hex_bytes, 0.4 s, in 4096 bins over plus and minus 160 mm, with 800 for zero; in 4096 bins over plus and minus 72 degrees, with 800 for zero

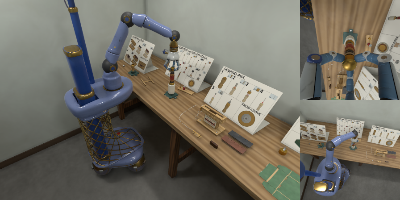R 155 626 1216, 0 100 0, 97 0 22, 27, tips 0 -22 132, 19 10 131, -18 10 132. Base. Camera 1659, -1 60 80, 100 3 0

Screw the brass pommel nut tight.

7FA8058028087F1D14EB48008008008008008007F2809800800800800
